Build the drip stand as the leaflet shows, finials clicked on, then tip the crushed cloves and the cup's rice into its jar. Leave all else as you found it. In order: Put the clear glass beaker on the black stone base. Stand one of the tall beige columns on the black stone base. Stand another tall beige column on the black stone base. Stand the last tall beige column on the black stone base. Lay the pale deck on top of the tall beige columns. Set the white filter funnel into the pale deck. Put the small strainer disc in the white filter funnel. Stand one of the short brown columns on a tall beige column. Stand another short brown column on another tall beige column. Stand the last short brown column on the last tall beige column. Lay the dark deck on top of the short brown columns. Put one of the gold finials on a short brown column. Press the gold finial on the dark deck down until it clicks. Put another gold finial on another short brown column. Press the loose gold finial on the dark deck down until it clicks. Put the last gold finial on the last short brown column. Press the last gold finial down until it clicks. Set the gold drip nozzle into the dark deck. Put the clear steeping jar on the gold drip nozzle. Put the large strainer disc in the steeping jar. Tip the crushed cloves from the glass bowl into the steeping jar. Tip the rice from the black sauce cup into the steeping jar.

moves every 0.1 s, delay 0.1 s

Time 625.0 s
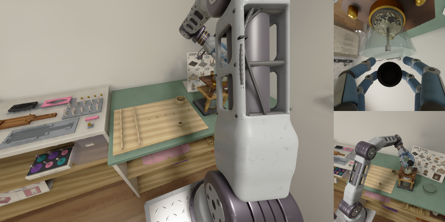C542 R577546396581549468537500593060t518463647i518538646m482531648r482469648e534490326 E482543

R503477498504500510500
R505473499506500515500
R509476498507500518500
R513485497507500518500
R517495495507500518500
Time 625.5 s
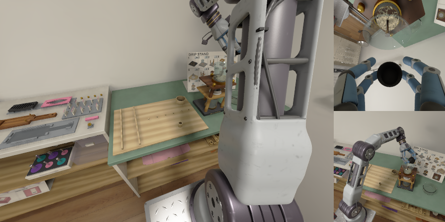C542 R580536396567569473537501593060t518463647i518538646m482531648r482469648e538485319 E482543

R521504494508500518500
R526515494508500518500
R528521493508500518500
R530526492507500518500
R531527491507500518500
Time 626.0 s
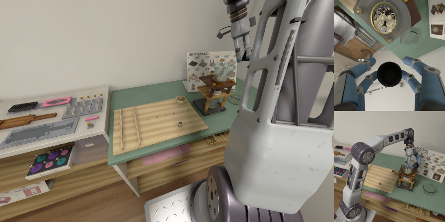C542 R591542393540590484537500593060t518463647i518538646m482531648r482469648e548480311 E482543

R532529492507500518500
R531528492508500518500
R531529492508500519500
R531529491508500519500
R532530491507500518500
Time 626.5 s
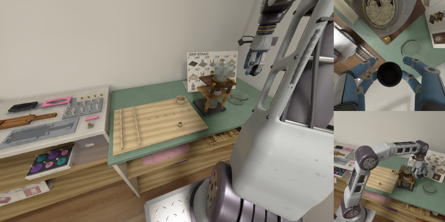C542 R607558389507600497537500593060t518463647i518538646m482531648r482469648e560480307 E482543

R531529492507500518500
R528531493508500518500
R525532493508500518500
R522534494508500518500
R519536495507500518500
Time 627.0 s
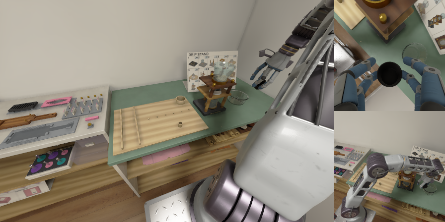C542 R621574386474596511537499593060t518463647i518538646m482531648r482469648e577486308 E482543

R515537495507500518500
R512539496507500518500
R509541497508500518500
R505542498508500518500
R503541499507500518500
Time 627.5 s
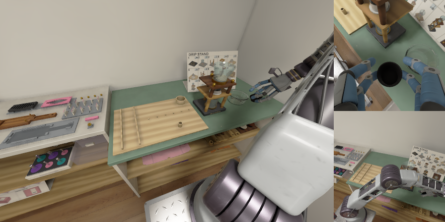C542 R627594384445580523537499593060t518463647i518538646m482531648r482469648e596500313 E482543

R502540500507500517500
R501536499506500515500
R500531499505500513500
R500525499504500510500
R500520500503500507500
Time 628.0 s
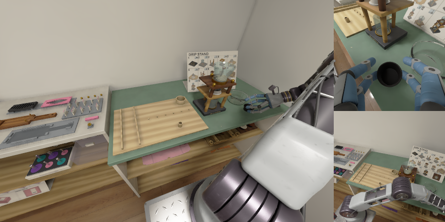C542 R627612384425559531537499593060t518463647i518538646m482531648r482469648e612519317 E482543

R500514500
R500511500501500501500
R500507500
R500505500
R500502500
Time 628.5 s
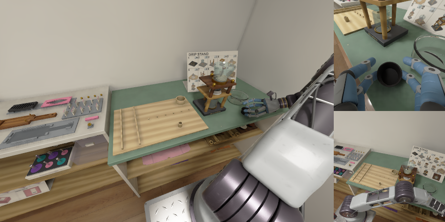C542 R627618384423555532537499593060t518463647i518538646m482531648r482469648e616526319 E482543

R500502500
hold
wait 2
Rt500493499i500506500m500512500r500488500
Rm500513501r500487501
Rt500494500m500513501r500487501
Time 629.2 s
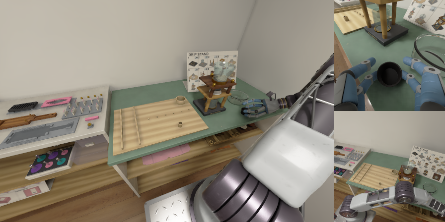C542 R627618384423555532537499593060t518462647i518538646m482531648r482469648e616527319 E482543

Rm500510499r500489499
Rm500504498r500496498
Rm500501498r500499498
Rm500499499
hold
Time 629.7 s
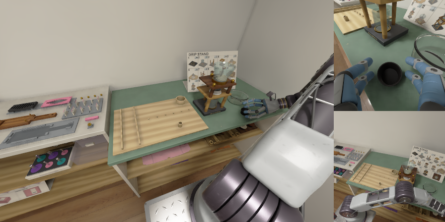C542 R627618384423555532537499593072t518455647i518544646m482545647r482455647e616526319 E482543

hold
R500495500
R500488500
R502476499
R504467498
R510459496
R515457494
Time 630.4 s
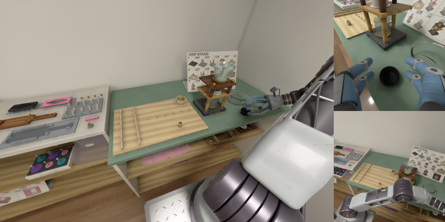C542 R628609384423555532537499593072t518455647i518544646m482545647r482455647e614522317 E482543

R518459493
R515465494
R511475496
R507484497
hold
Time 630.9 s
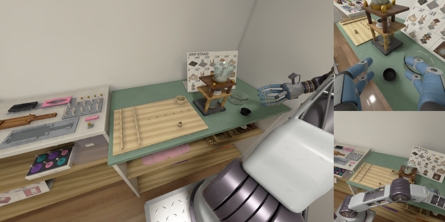C542 R635590381423555532537499593072t518455647i518544646m482545647r482455647e613516312 E482543

R501498500
hold
R500500500
hold
hold
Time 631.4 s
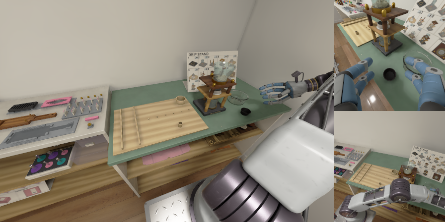C542 R636588381423555532537499593072t518455647i518544646m482545647r482455647e613516312 E482543

hold
hold
hold
hold
hold
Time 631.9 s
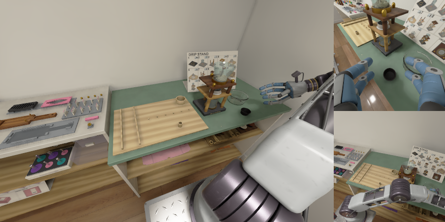C542 R636588381423555532537499593072t518455647i518544646m482545647r482455647e613516312 E482543

done
